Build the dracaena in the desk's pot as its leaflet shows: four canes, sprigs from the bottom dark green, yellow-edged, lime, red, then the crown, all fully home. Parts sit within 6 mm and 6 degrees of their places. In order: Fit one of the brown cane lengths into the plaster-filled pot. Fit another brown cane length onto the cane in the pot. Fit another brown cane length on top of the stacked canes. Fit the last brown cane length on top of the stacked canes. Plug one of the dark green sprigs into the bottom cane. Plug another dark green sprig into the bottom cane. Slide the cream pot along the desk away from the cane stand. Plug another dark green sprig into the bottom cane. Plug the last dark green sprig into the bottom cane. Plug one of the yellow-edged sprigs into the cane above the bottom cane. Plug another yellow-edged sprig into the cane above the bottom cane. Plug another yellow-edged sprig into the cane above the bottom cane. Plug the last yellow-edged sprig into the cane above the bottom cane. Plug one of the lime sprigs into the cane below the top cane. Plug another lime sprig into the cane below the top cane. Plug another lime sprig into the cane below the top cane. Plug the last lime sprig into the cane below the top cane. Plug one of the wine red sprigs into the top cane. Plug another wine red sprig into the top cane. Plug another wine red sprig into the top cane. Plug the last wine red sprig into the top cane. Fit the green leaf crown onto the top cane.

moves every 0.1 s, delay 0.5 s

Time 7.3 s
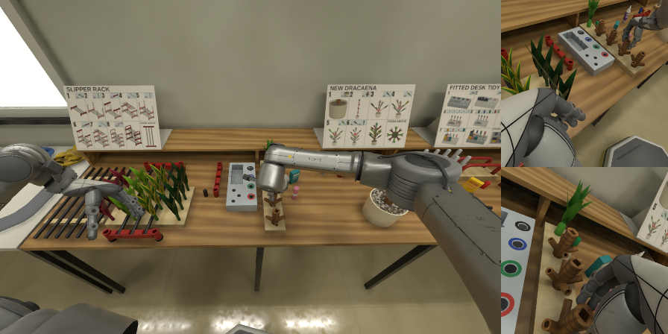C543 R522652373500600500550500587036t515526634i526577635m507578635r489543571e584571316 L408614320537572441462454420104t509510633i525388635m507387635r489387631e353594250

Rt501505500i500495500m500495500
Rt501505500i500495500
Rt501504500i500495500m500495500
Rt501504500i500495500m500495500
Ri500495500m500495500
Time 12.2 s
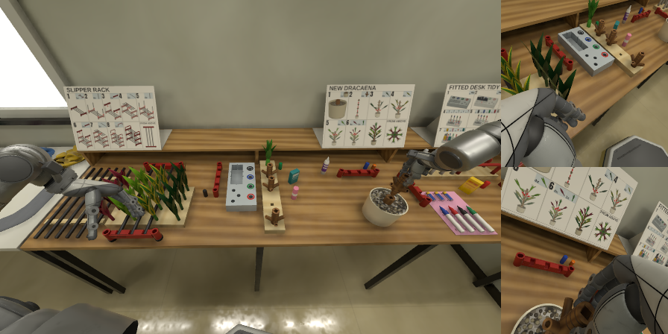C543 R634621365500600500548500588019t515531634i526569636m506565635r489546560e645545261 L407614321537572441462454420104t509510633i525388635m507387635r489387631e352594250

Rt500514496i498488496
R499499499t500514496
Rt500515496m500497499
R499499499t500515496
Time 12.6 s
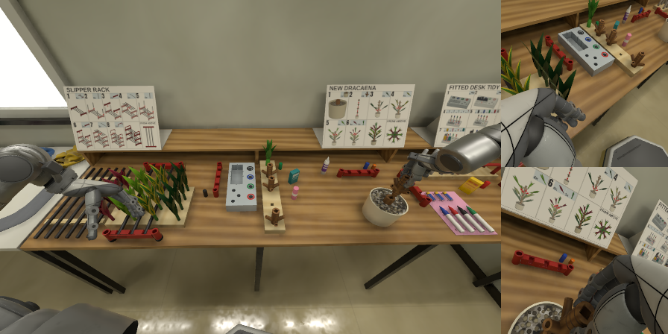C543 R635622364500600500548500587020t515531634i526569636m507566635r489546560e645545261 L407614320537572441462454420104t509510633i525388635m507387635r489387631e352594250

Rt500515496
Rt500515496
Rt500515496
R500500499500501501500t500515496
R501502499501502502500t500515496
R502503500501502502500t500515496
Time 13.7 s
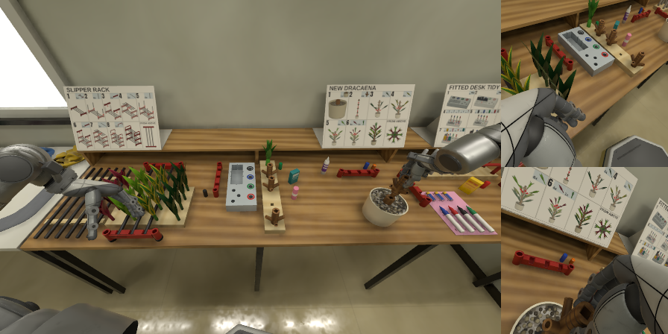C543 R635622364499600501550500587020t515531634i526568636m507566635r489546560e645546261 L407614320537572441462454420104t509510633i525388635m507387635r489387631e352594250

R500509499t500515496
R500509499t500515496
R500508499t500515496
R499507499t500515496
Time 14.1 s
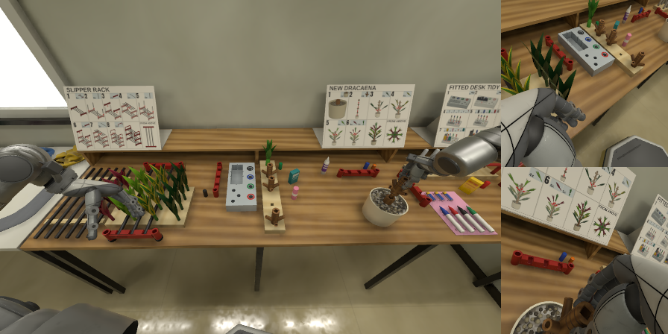C543 R635624365498600501551500586020t515531634i526568636m507566635r489546560e645547261 L407614320537572441462454420104t509510633i525388635m507387635r489387631e352594250

R499504499t500515496
R500501499t500515496
Rt500515496
Rt500515496
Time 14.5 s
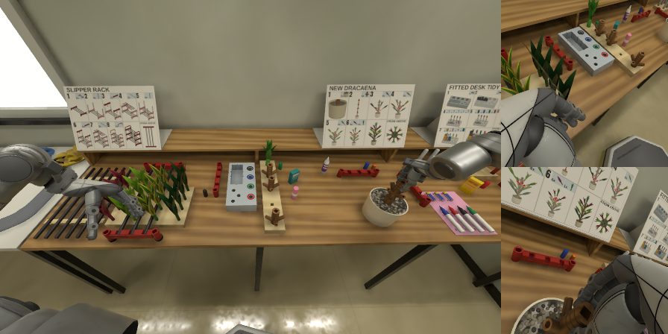C543 R635629365498600501552500586020t515531634i526568636m507565635r489546560e645549262 L407614320537572441462454420104t509510633i525388635m507387635r489387631e352594250

Rt500511497i498491497m500498500
Rt500504499i499497499m500499500
Rt500499500i500501500m500501500
hold
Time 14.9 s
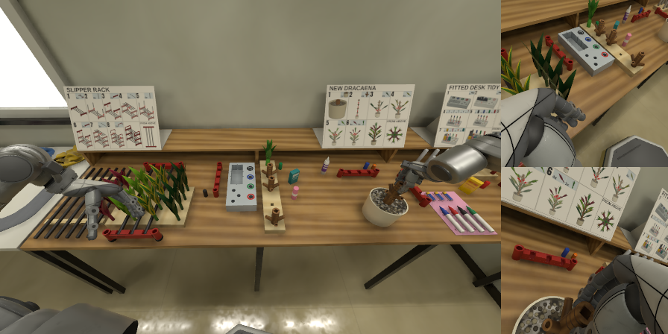C543 R635631365498600501552500586019t515531634i526568636m507565635r489546560e645550263 L407614321537572441462454420104t509510633i525388635m507387635r489387631e352594250

Rt500499500i500501500m500501500
Rm500502500
Rt500497500i500503500m500504500
Rt499494500i500508500m500509500r500499503
Rt499491499i499510499m500511500r500498506
Rt499493500m500510501r500497507
Rr500498507
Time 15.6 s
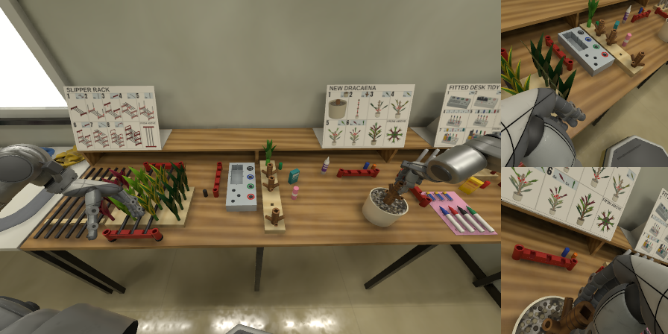C543 R635631365498600501552500586023t515529634i526570636m507567635r489546560e645550263 L407614321537572441462454420104t509510633i525388635m507387635r489387631e352594250

Rt500499500m500503500
Rr500500503
R500495499
R500490499
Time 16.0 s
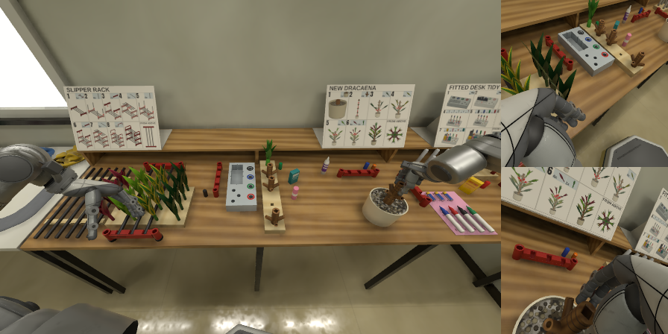C543 R635631365498600501552500586040t514522634i526579635m507577635r489544564e645550263 L407614320537572441462454420104t509510633i525388635m507387635r489387631e352594250

R500487499r500500501
R500485499
R500485499
R500485499
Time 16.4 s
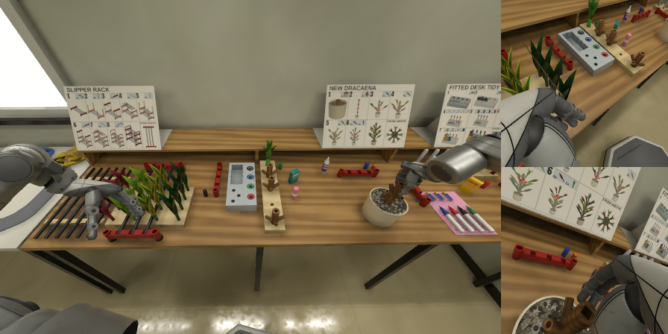C543 R635631365498600501552500586045t514520634i525581635m507581635r489543570e645550263 L407614320537572441462454420104t509510633i525388635m507387635r489387631e352594250

R500487499
R500489499
R500493499
hold
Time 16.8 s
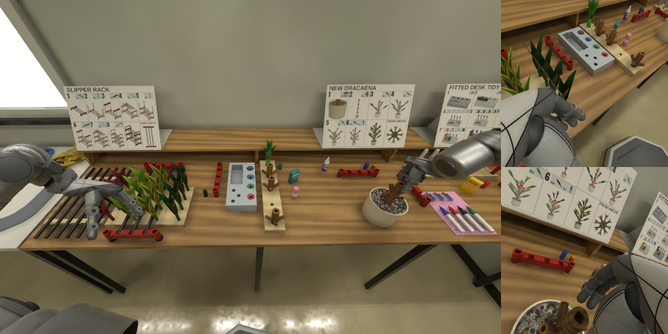C543 R635625365498600501552500586045t514520634i525581635m507581635r489543571e645548262 L407614320537572441462454420104t509510633i525388635m507387635r489387631e352594250

hold
hold
R498495499500498500500
R495490499500497500500
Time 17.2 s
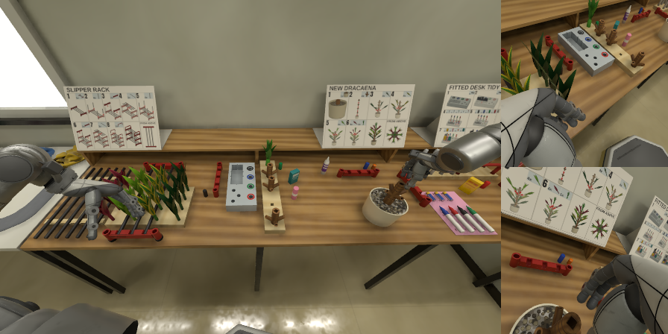C543 R635621365498600501552500586045t514520634i525581635m507581635r489543571e645545261 L407614320537572441462454420104t509510633i525388635m507387635r489387631e352594250

R486487498501495500500
R476489497501493499500
R465493496500491499500
R455498495499491500500
R449503496499491500500
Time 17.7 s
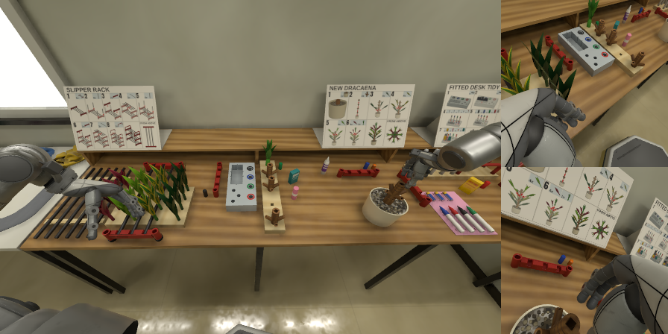C543 R635619365498600501550500587045t514520634i525581635m507581635r489543571e645545261 L407614320537572441462454420104t509510633i525388635m507387635r489387631e352594250

R446506496500490500500
R447508495500490500500e492503518
R447509495499490501500
R447509495499490501500
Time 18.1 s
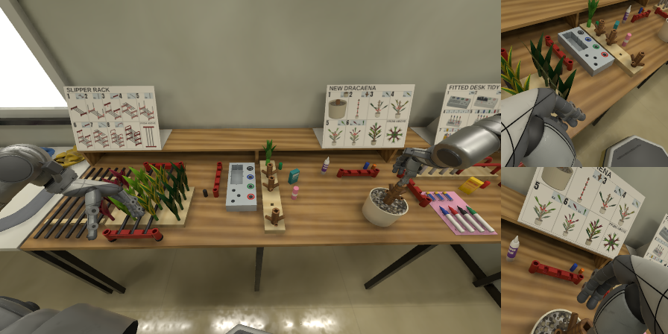C543 R623616364499600501540499592045t514520634i525581635m507581635r489543571e645543261 L407614321537572441462454420104t509510633i525388635m507387635r489387631e352594250

R447510494500490500500
R447510494500490500500
R447509494500490501500
R447508493500490501500
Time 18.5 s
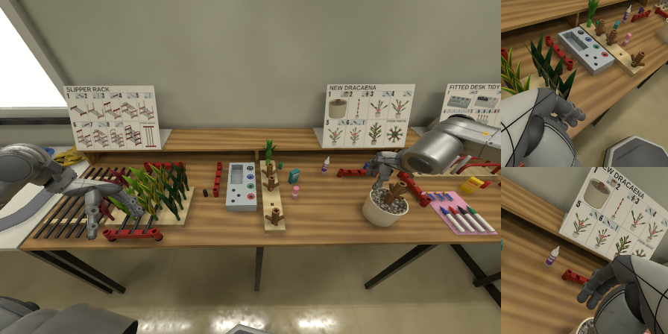C543 R600618362499600501527499596045t514520634i525581635m507581635r489543571e643544267 L407613321537572441462454420104t509510633i525388635m507387635r489387631e352594250

R448507492500490500500
R448507492500490500500
R448508491500490500500
R448510490500490500500
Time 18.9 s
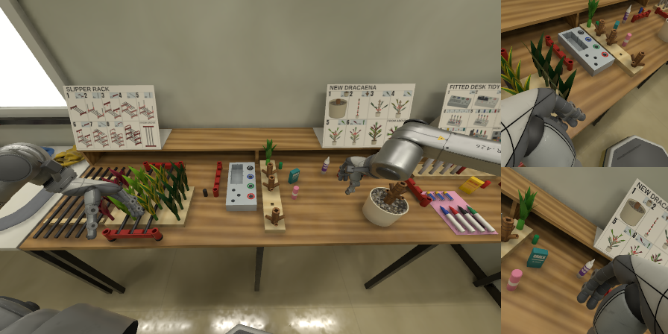C543 R577622361499600500512500599045t514520634i525581635m507581635r489543571e638547277 L407613320537572441462454420104t509510633i525388635m507387635r489387631e352594250

R449512490500490500500
R451515490500491500500
R456518491501491500500
R465519492501492500500
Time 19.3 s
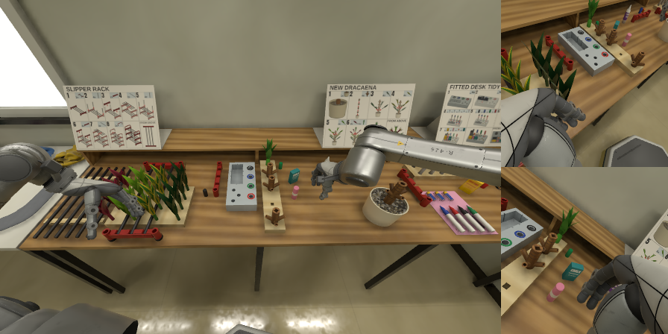C543 R554626358499600500497500600045t514520634i525581635m507581635r489543571e630552288 L407613320537572441462454420104t509510633i525388635m507387635r489387631e352594250

R475519493500494500500
R485515496500496500500
R492511497500497501500
R497505498
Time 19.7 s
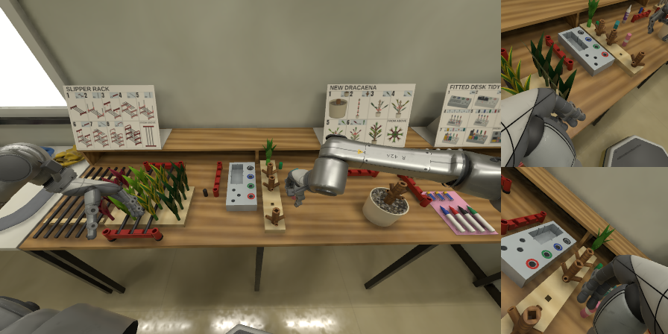C543 R532632354500600500483500599045t514520634i525581635m507581635r489543571e619558299 L407613320537572441462454420104t509510633i525388635m507387635r489387631e353594250

R500501498501499500500
hold
R501499499500500500500
hold
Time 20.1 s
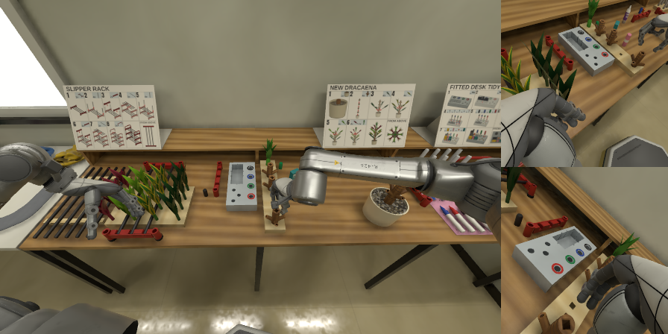C543 R522640353500600500475500597045t514520634i525581635m507581635r489543571e611565304 L408613320537572441462454420104t509510633i525388635m507387635r489387631e353594250

hold
hold
hold
R501499498
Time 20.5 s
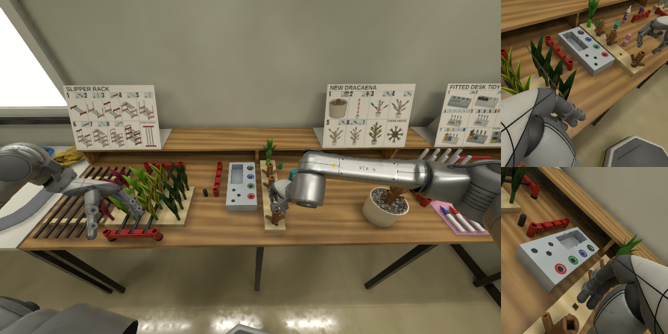C543 R522641352500600500473500596045t514520634i525581635m507581635r489543571e610566305 L408613320537572441462454420104t509510633i525388635m507387635r489387631e353594250

R502499498
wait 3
R501505499t500503500i500498500m500497500
R501510500t500504500i500499500m500498500
R500513500t500501500m500499500
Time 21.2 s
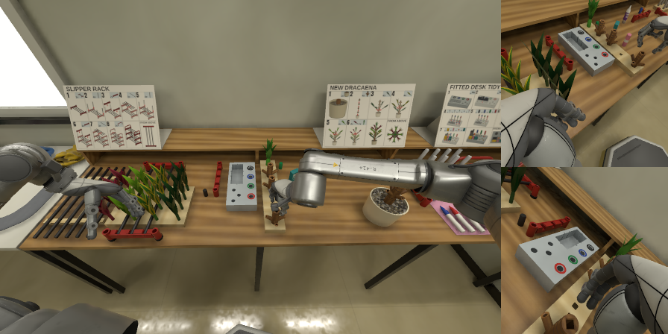C543 R522641352500600500474500596045t514520634i525581635m507581635r489543571e610566304 L408613320537572441462454420104t509510633i525388635m507387635r489387631e353594250

R500514501t500501500m500499500
R501515500t500506499i500497500m500497499r500501498
R501515499t500499500i500501500m499500500r500501500
R501514498t500504500i500498500m500498500r500500499
R500511498t499497501i500500501m500501501r500500501
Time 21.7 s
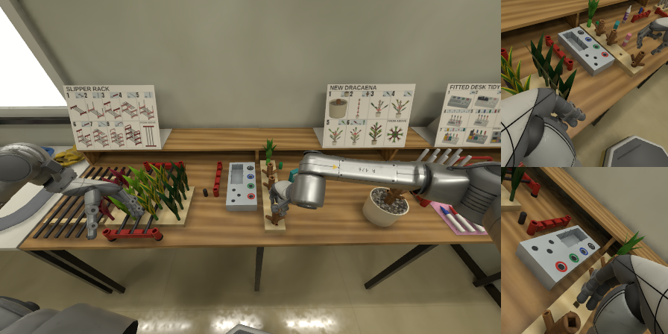C543 R522643352500600500474500596041t514522634i525580635m507579635r489543571e610567304 L408613320537572441462454420104t509510633i525388635m507387635r489387631e353594250

R501506499
Rr500500501
R501499499t500499500
hold
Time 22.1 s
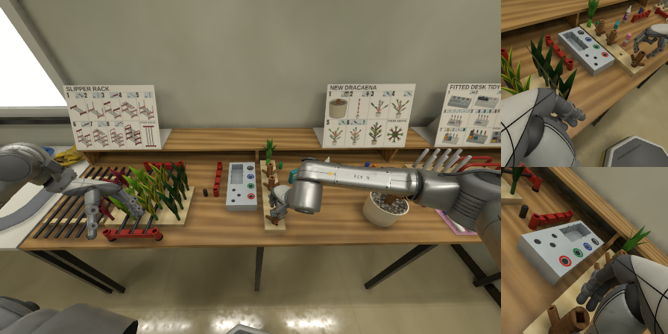C543 R522650353500600500474500596036t515526633i525578635m507578635r489544570e609571304 L408613320537572441462454420104t509510633i525388635m507387635r489387631e353594250

Rt500503500i500496500m500498500
Rt501506500i500493500m500495500
Ri500493500m500495500
Rt501505500i500493499m500495500
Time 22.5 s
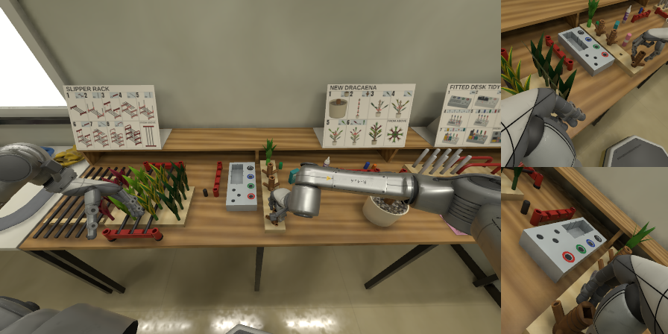C543 R522653353500600500474500596039t514523634i525578636m507579635r489544571e609573303 L408613320537572441462454420104t509510633i525388635m507387635r489387631e353594250

Rt501504500i500493499m500495500
Rt501504500i500493500m500495500
Rt500499500i500499500m500495500
Rm500495500
Rm500495500
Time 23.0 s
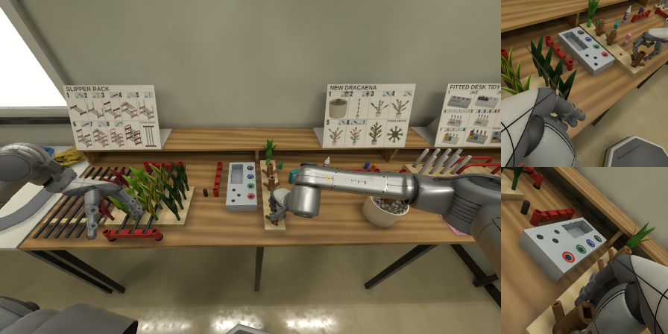C543 R522653353500600500474500596028t515528634i525571636m507574635r489544571e609573303 L408613320537572441462454420104t509510633i525388635m507387635r489387631e353594250

Rm500494500
Rt501508499i500496499m500498499r500500499
Rt501513497i499494499m500498498r500500497
R501499499t501512498i499495499
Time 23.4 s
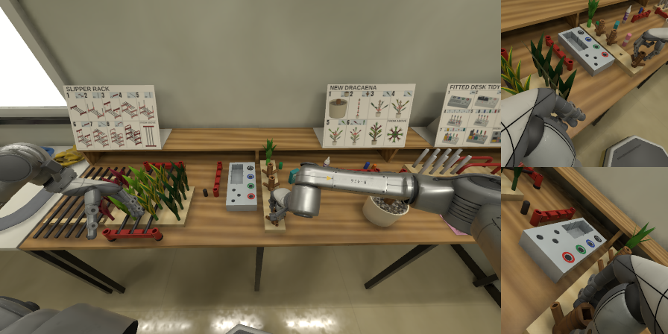C543 R522653353500600500474500596024t515528635i526569636m507568636r489544571e609573304 L408613320537572441462454420104t509510633i525388635m507387635r489387631e353594250

R501494499t501511497i499494498m500496498r500500497
R501489499t501510498i499493498r500500497
R500486499t501510498r500500497
R500485499t501510497r500500497
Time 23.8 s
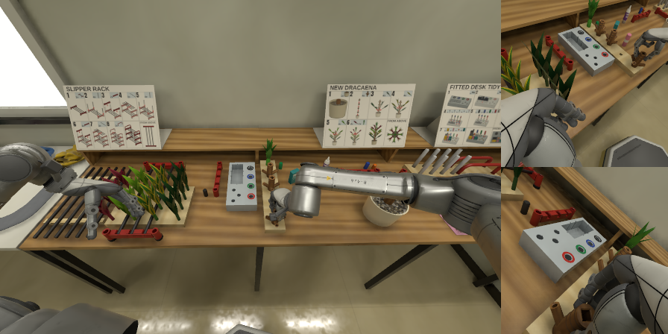C543 R522653353500600500474500596022t515529635i526568636m507565636r489544571e609573304 L408613320537572441462454420104t509510633i525388635m507387635r489387631e353594250

R501484499500501500500t501510497r500501497
R502483499t501510497r500501497
R505480500499502500500t501510498r500501497
R511475501499504500500
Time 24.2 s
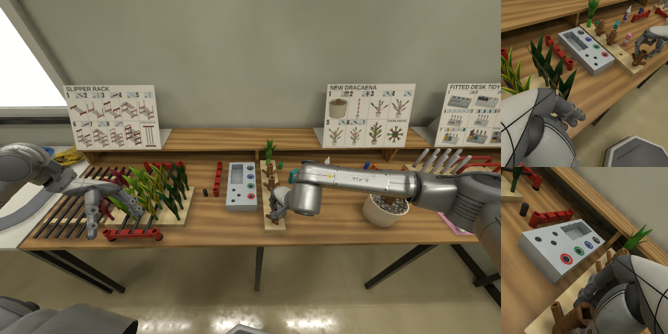C543 R522650353500600500474500597021t515530634i526568636m507566635r489544567e609572304 L408613320537572441462454420104t509510633i525388635m507387635r489387631e353594250

R521470504500506500500
R531469506500507499500t501510498r500501499
R539469508500507499500t501511497
R544472509500508500500t501513497i499492498m499495498r500501499
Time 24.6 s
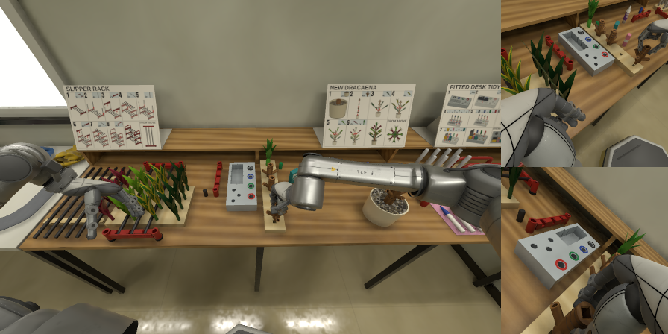C543 R523644353500600500475500597020t515530634i526568636m507565635r489545563e610568304 L408613320537572441462454420104t509510633i525388635m507387635r489387631e353594250

R547475509501508500500t501514496m499494497
R549477509501508500500t501514496i498491497
R549478508501508499500t501514496m500495498
R550480507501508499500t501514497
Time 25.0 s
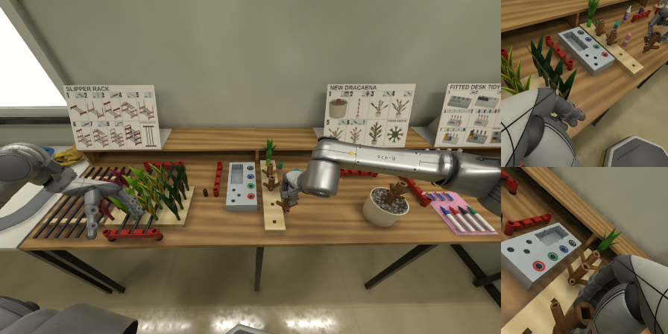C543 R533631355501600500484501599021t515530634i526568636m507565635r489546561e616559302 L408613320537572441462454420104t509510633i525388635m507387635r489387631e353594250

R550480506501508500500t500510498i499493498m500498499
R550480506500508500500t500509498
R551481505500509500500t500510498
R551481504501509500500t500510498
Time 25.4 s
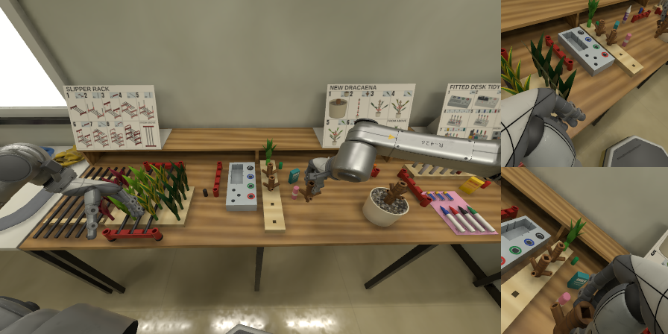C543 R553621359501600501496499600019t515531634i526568636m506564635r489546560e627550292 L407613320537572441462454420104t509510633i525388635m507387635r489387631e352594250

R551481503501509500500t500510498
R551481502500509500500t500510497
R551482501500509500500t500510497
R551483500500509499500t500510498
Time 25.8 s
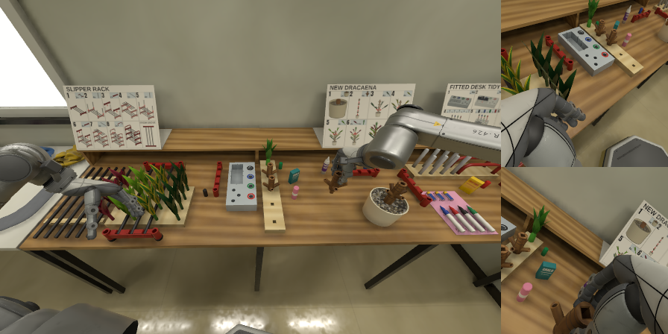C543 R574612362501600501508499600020t515530634i526568636m506565635r489546560e635544281 L407613320537572441462454420104t509510633i525388635m507387635r489387631e352594250

R552484500500509499500t500511497
R552486500500509500500t500511497i498492497
R551491500500510501500t500510498
R548495499500510500500t500511497m500497499
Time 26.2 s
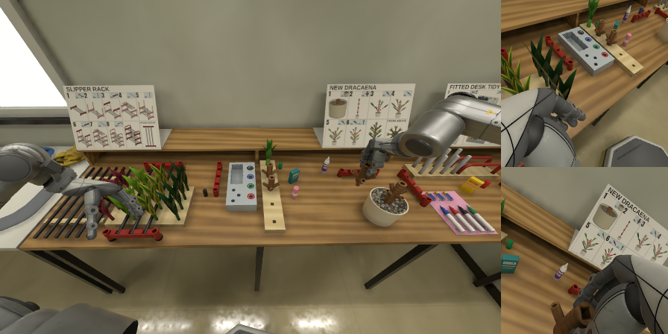C543 R596605364501600502521498598020t515530634i526568636m506565635r489546560e641539270 L407613320537572441462454420104t509510633i525388635m507387635r489387631e352594250

R539500499500509500500t500511498i499492498
R529504500500508500500t500510497m500498499
R518507500500506500500t500510498m500498500
R509507499500504500500t499510498
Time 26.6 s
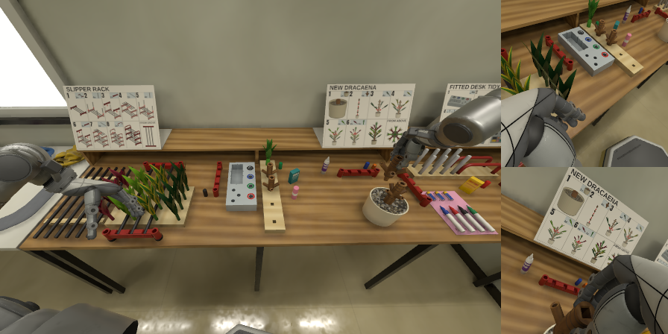C543 R619598364501600501534499594020t515530634i526568636m506565635r489546560e644536261 L407613321537572441462454420104t509510633i525388635m507387635r489387631e352594250

R503504499t499510498
Rt499510498
Rt499510497
Rt499510497
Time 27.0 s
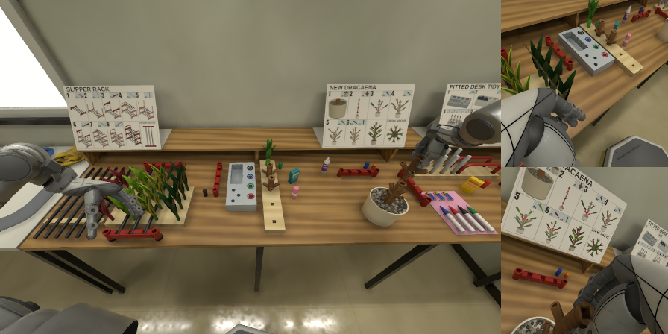C543 R634599364500600501546499589020t515530634i526568636m506565635r489546560e646536258 L407613321537572441462454420104t509510633i525388635m507387635r489387631e352594250

Rt499510498
Rt499510498
Rt499510498
R499499499t499510497
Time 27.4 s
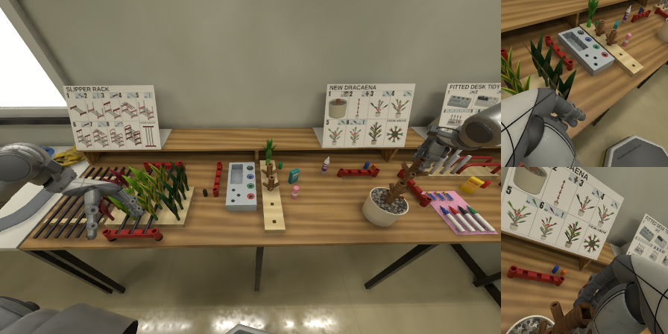C543 R635601364500600501548500588020t515530634i526568636m506565635r489546560e646537258 L407613320537572441462454420104t509510633i525388635m507387635r489387631e352594250

Rt499510497
Rt499510498
Rt499510498
Rt499510498
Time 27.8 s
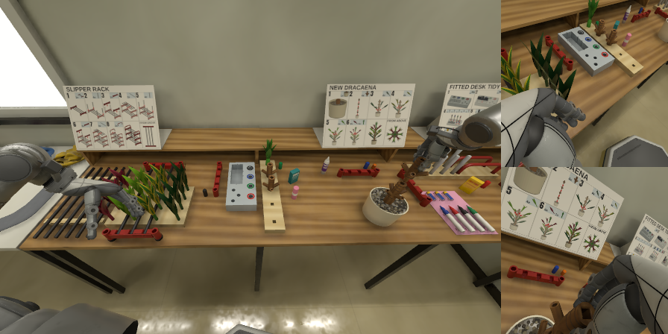C543 R635601364500600501548499588020t515530634i526568636m506565635r489546560e646537258 L407613320537572441462454420104t509510633i525388635m507387635r489387631e352594250

R500500498500501500500t499510497
R501503499500502500500t499510497e499499503
R501505499500502501500t499510497e498498506
R500505499500502501500t499510498e499502504
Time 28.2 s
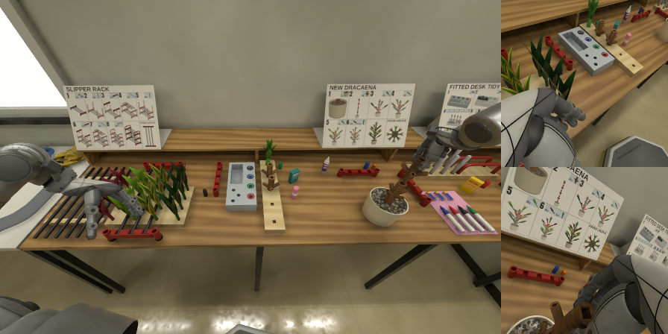C543 R635601365500600501548499588020t515530634i526568636m506565635r489546560e646537258 L407613320537572441462454420104t509510633i525388635m507387635r489387631e352594250

R500506499t499510498e499505505
R500508499t499510498
R500509499500500500500t499510498
R500510499t499510497
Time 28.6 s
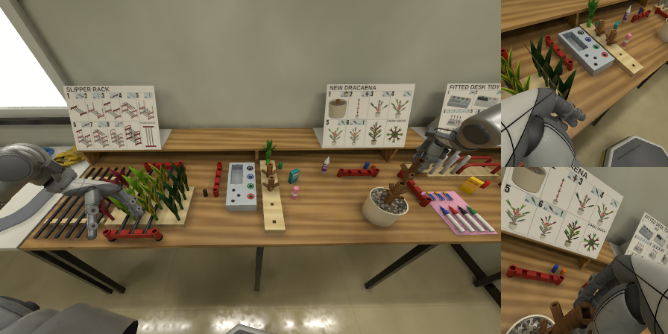C543 R635603365500600501550500587020t515530634i526568636m506565635r489546560e646538259 L407614321537572441462454420104t509510633i525388635m507387635r489387631e352594250

R500510499t499510497
R500509498t499510497
R500506498t498510498
R500502499t498510498
